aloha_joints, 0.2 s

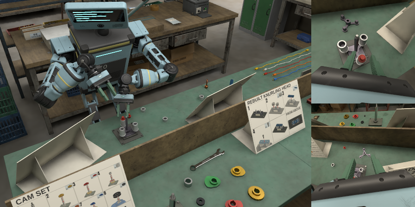R joints 96 37 -41 116 58 -98 -143, 561 -168 329, 66 25 -71, 37 -93 0, 46. L joints 90 16 -84 116 -150 78 64, 470 -73 104, 58 -39 -72, -56 -83 0, 42. Torso joints 430. Base. Camera 1640 -552 1130, -69 41 -60, 51 86 0
[1.578, 0.279, -1.466, 2.022, -2.625, 1.366, 1.114, 0.39, 1.668, 0.640, -0.710, 2.017, 1.016, -1.702, -2.497, 0.41, 0.430, 0.000, 0.000, 0.000]

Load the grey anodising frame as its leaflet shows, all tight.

[1.611, 0.336, -1.420, 2.075, -2.559, 1.381, 1.086, 0.39, 1.668, 0.639, -0.711, 2.017, 1.015, -1.702, -2.497, 0.41, 0.430, 0.000, 0.000, 0.000]
